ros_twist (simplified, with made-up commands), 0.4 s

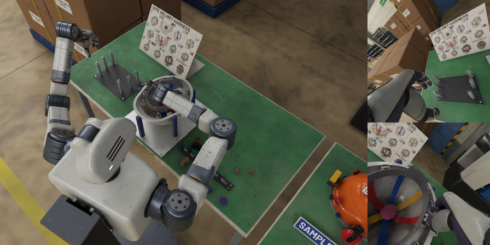R 599 73 949, 3 -2 -100, 97 -25 3, 0, tips 23 51 120, 16 54 125, 6 44 67, -10 40 59, -21 40 54. L 600 551 1094, 0 0 -100, -96 -26 0, 55, tips 15 -12 125, 24 -82 126, 6 -82 125, -10 -40 66, -22 -39 59. Base. Camera -177 -377 2113, 50 27 -83, 47 -88 0

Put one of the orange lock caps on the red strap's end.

right_twist: {linear: {x: 0.000, y: 0.000, z: 0.000}, angular: {x: 0.00, y: 0.00, z: 0.00}}
right_gripper: {position: 0.013}
right_thumb: {thumb_x: -0.014, thumb_y: -0.112, thumb_z: 0.036}
right_index: {index_x: -0.022, index_y: 0.106, index_z: 0.046}
right_middle: {middle_x: 0.000, middle_y: 0.001, middle_z: 0.007}
right_ring: {ring_x: 0.001, ring_y: 0.000, ring_z: 0.012}
right_little: {little_x: -0.001, little_y: -0.003, little_z: 0.013}
left_twist: {linear: {x: 0.000, y: 0.000, z: 0.000}, angular: {x: 0.00, y: 0.00, z: 0.00}}
left_gripper: {position: 0.055}
left_thumb: {thumb_x: 0.000, thumb_y: 0.000, thumb_z: 0.000}
left_index: {index_x: 0.000, index_y: 0.000, index_z: 0.000}
left_middle: {middle_x: 0.000, middle_y: 0.000, middle_z: 0.000}
left_ring: {ring_x: 0.000, ring_y: 0.000, ring_z: 0.000}
left_little: {little_x: 0.000, little_y: 0.000, little_z: 0.000}
cmd_vel: {linear: {x: 0.000, y: 0.000}, angular: {z: 0.000}}
